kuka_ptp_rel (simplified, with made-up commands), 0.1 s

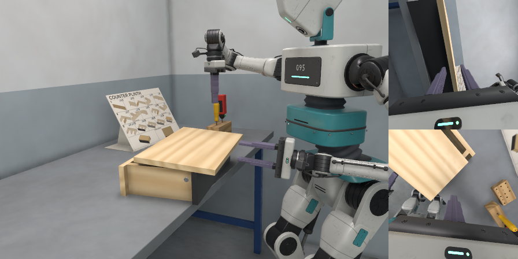R joints 106 66 -80 119 -72 108 -124, 359 -291 248, 0 0 -100, 0 -100 0, 0. L joints -8 41 -52 126 87 23 20, 382 18 109, 78 -62 8, -7 5 100, 46. Torso joints 322. Base. Camera 846 972 420, -29 -93 -21, -95 30 -3

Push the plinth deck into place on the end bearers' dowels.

R: PTP_REL {A1 0.39, A2 -2.82, A3 0.01, A4 1.72, A5 1.14, A6 -0.24, A7 7.60}
R: GRIP(0.2)
L: PTP_REL {A1 0.74, A2 -0.02, A3 -0.36, A4 -0.42, A5 -3.37, A6 0.90, A7 -0.15}
L: GRIP(5.9)
